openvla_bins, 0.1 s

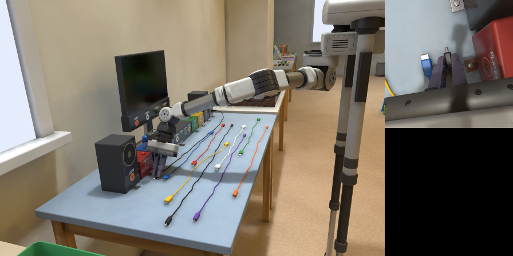R -132 171 1121, -20 98 -8, -92 -16 34, 11. Base. Camera 500, -6 -96 -29

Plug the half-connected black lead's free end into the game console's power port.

128 122 127 128 130 128 0 128 128 128
